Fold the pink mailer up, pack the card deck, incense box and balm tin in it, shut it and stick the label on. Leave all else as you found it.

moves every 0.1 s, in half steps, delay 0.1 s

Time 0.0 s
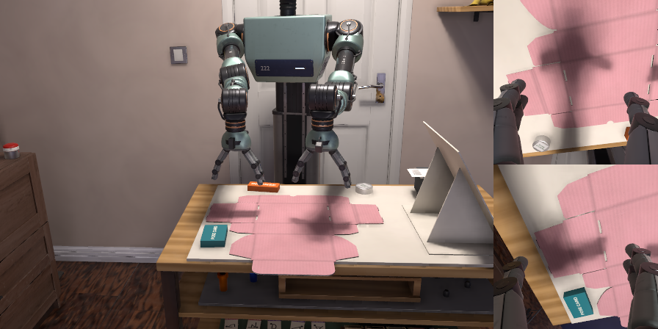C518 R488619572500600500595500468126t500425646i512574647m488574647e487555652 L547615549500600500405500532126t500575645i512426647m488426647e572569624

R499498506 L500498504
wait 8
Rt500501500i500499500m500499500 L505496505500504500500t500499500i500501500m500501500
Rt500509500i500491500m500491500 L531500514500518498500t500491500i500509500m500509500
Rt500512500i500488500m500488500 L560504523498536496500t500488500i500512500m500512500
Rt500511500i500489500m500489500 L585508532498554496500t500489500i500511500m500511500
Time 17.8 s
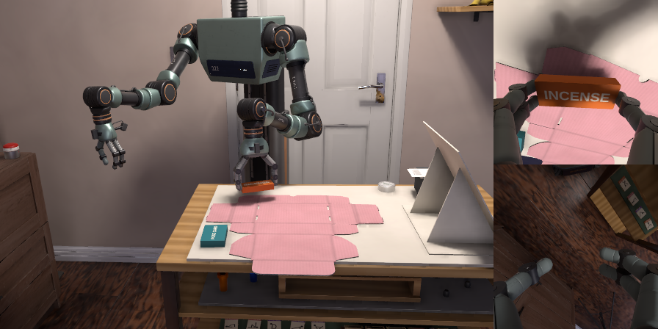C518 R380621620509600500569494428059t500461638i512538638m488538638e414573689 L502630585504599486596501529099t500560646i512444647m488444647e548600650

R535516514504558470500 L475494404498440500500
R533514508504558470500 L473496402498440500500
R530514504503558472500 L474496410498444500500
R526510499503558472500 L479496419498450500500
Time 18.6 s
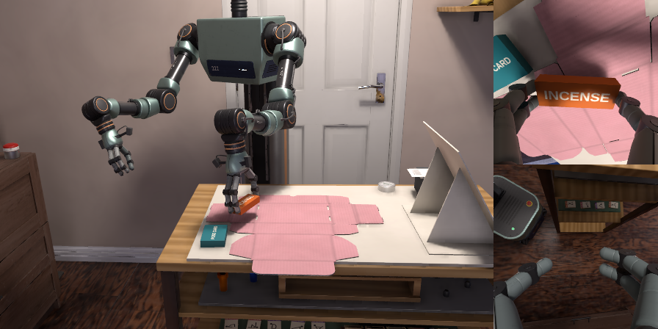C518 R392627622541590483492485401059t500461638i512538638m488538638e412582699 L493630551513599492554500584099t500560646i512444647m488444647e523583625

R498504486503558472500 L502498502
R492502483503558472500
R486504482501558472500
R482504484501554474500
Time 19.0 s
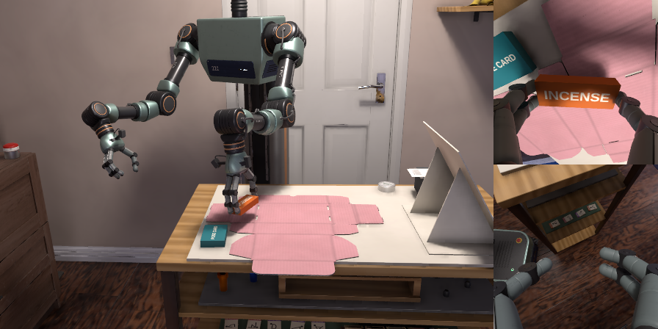C518 R392628617548580464445495417059t500461638i512538638m488538638e411585704 L492629550513599492551501586099t500560646i512444647m488444647e523583624

R487502490502536482500
hold
hold
hold
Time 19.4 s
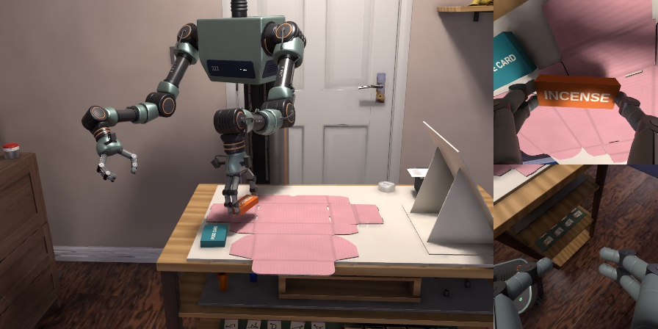C518 R389629615547574452425504434059t500461638i512538638m488538638e410586707 L492629550513599491551501586099t500560646i512444647m488444647e523583624

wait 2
R502496504
hold
R502496504
R502498504
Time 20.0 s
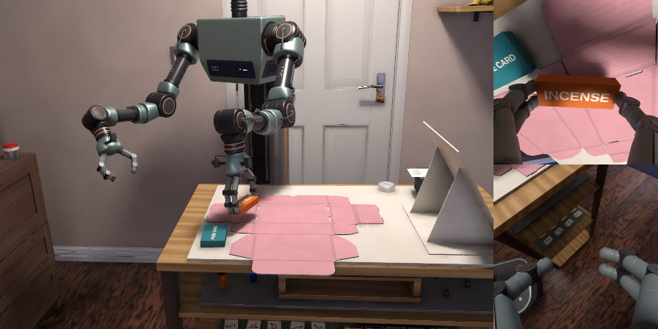C518 R390628615547575452425504433059t500461638i512538638m488538638e410587707 L492629550513599491551501586099t500560646i512444647m488444647e523583624

hold
B500500501
B501505508
B503515523
B505526539
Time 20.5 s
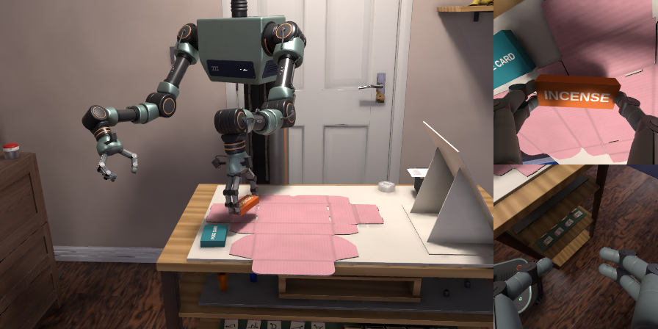C518 R390628614547574453426504433059t500461638i512538638m488538638e410587706 L494629550513599491551501586099t500560646i512444647m488444647e524583624

R511498493500500502500 B506536553
R511496493 B507543564
B508547571
B508548574
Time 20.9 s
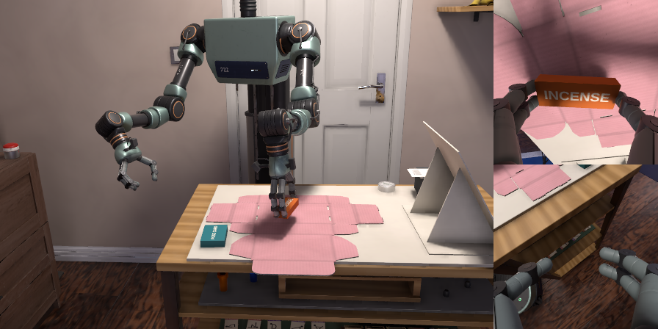C518 R412629594552574458434504425059t500461638i512538638m488538638e424587684 L522629542514599493540501592099t500560646i512444647m488444647e548583619

B507546571
B506542564
B505533552
B504525539
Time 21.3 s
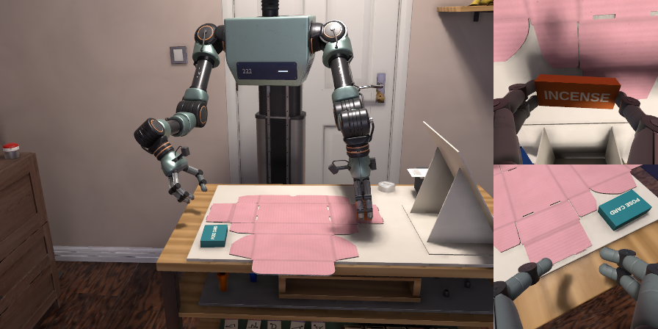C518 R462628562560575471453503412059t500461638i512538638m488538638e449587657 L581630537515599497518501598099t500560646i512444647m488444647e584583618

L491494505500500498500 B502514523
hold
L494494503
hold
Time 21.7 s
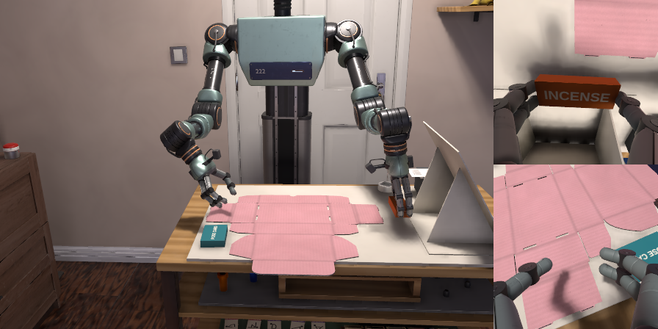C518 R480628555562575476460503408059t500461638i512538638m488538638e460587648 L601630539515599498511500599099t500560646i512444647m488444647e597583619

hold
hold
hold
hold
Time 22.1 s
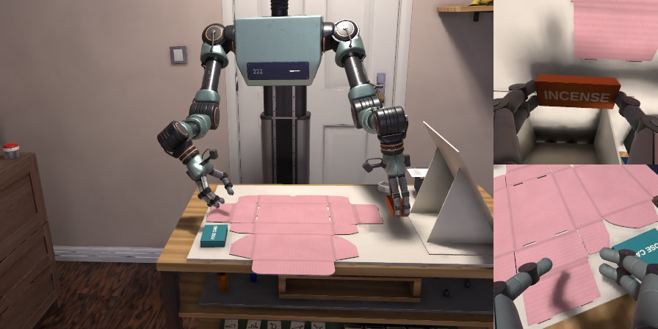C518 R479628556562574476460503408059t500461638i512538638m488538638e459587648 L599629539516599498511500599099t500560646i512444647m488444647e596582619

R498498504
hold
hold
hold
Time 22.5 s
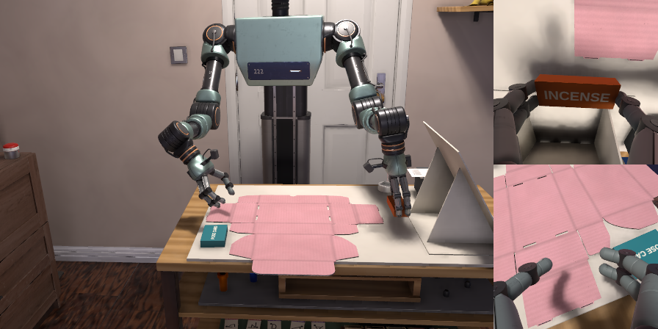C518 R479628555562574476460503408059t500461638i512538638m488538638e459587648 L600629539516599498511500599099t500560646i512444647m488444647e596582619

R500488502e500488496 L500488502e498488496
R500474502e500472496 L500474502e498472496
R500460502e500458496 L500460502e498460496
R500462504e500458496 L500460504e498458498
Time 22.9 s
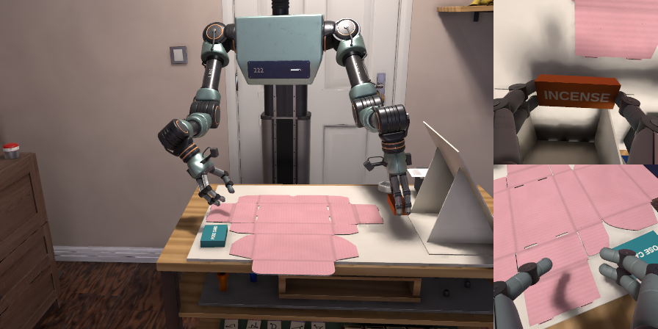C518 R479626555562574476460503408059t500461638i512538638m488538638e459585648 L600627539516599498511500599099t500560646i512444647m488444647e596580619

R500472504e500468496 L500470504e498470498
hold
R500496502
hold
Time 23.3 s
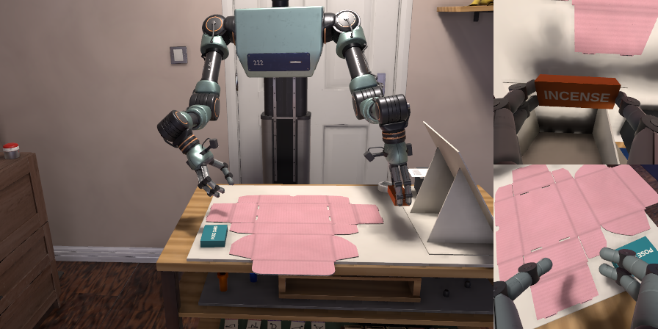C518 R479621556562574476460503408059t500461638i512538638m488538638e459579648 L600621539516599498511500599099t500560646i512444647m488444647e596575619

hold
hold
L501526506
L503558506
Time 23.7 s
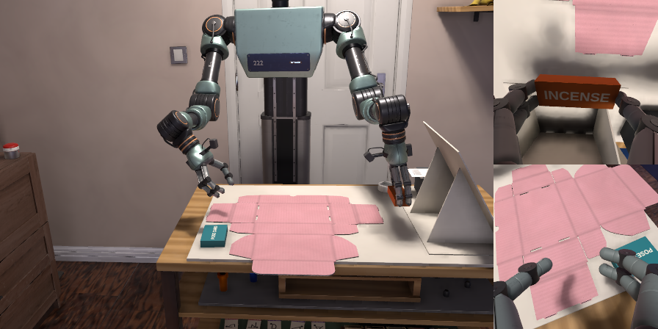C518 R479621555562574476460503408059t500461638i512538638m488538638e459579648 L600622539516599498511500599099t500560646i512444647m488444647e596575619

L501574506500498500500
L500564504498498500500
L500550504
L500534504
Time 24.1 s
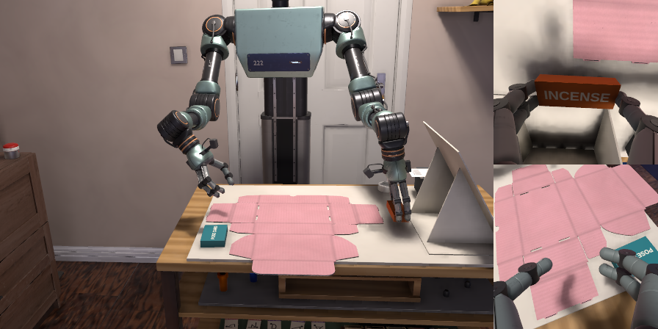C518 R479621555562574476460503408059t500461638i512538638m488538638e459579648 L600633539516599498510500599099t500560646i512444647m488444647e596576621

L500516502
L500504502
hold
hold
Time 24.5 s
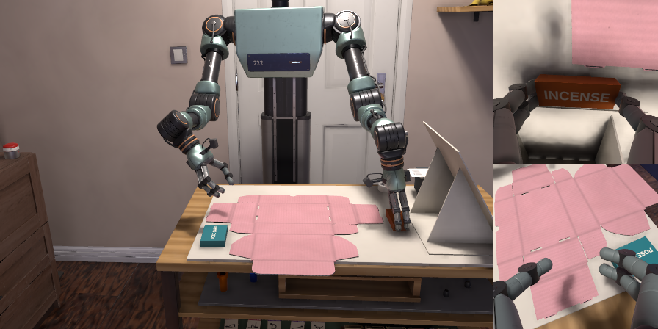C518 R479621555562574476460503408059t500461638i512538638m488538638e459579648 L600640539516599498510501600099t500560646i512444647m488444647e595576621

R500498502 Lt500494501i500504500m500505500
Lt500499500i500500501m500500501
Lt500502500i500498500m500498500
Lt500503500i500497500m500497500
Lt500504500i500497500m500497500
Lt500507500i500492500m500492500
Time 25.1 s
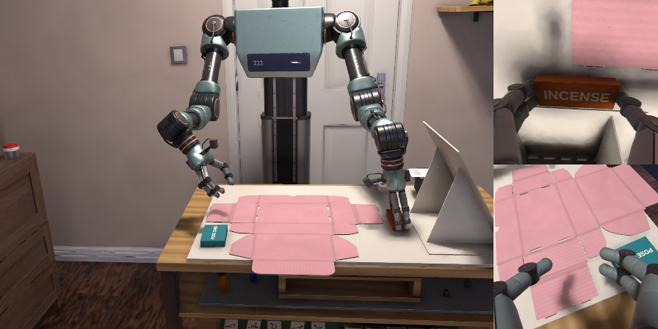C518 R479621555562574476460503408059t500461638i512538638m488538638e459579648 L600640540516599497510501599104t500562646i512442647m488442647e595576621

hold
Lt500503500m500494500
hold
hold
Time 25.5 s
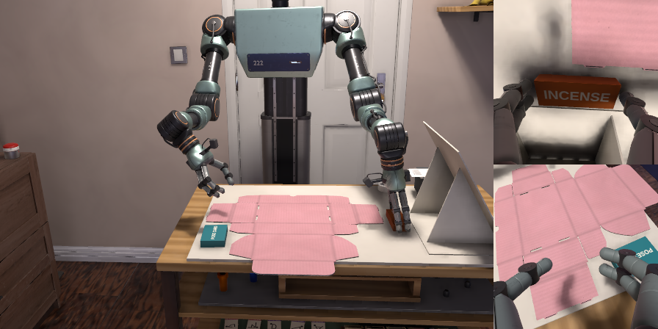C518 R479621555562574476460503408059t500461638i512538638m488538638e459579648 L600640540516599497510501599118t500569646i512434647m488434647e595576621

L500486502
L500468502
L492446501
L474430499
L452426496
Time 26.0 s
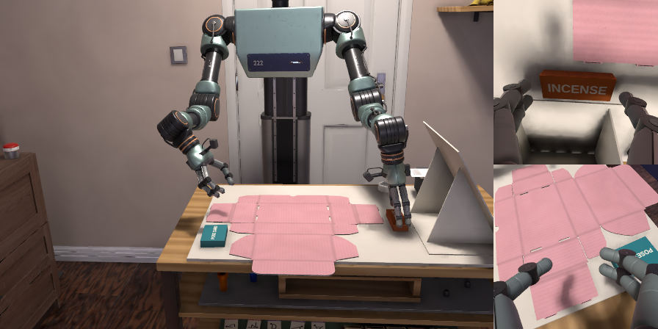C518 R479621555562574476460503408059t500461638i512538638m488538638e459579648 L600634539516599497510501599118t500568645i512433647m488433647e595577621

L429436491
L434458492
L464480498
hold
